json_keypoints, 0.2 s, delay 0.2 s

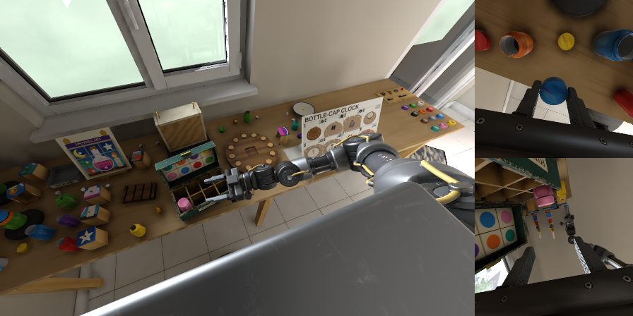R 400 -19 165, 17 97 -15, -99 17 0, 64. L 420 694 88, 0 0 -100, 18 -98 0, 41. Base. Head -20 54. Camera 119 -25 732, 55 -20 -81, -34 -94 0
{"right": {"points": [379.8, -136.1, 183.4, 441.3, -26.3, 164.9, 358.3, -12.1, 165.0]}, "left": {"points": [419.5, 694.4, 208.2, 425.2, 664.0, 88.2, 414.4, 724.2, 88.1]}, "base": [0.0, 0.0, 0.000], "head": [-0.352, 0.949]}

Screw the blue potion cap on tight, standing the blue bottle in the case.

{"right": {"points": [379.4, -136.5, 183.4, 441.1, -26.9, 165.0, 358.2, -12.4, 165.1]}, "left": {"points": [436.5, 681.7, 224.0, 457.6, 666.4, 104.1, 416.5, 697.1, 103.9]}, "head": [-0.350, 0.949]}
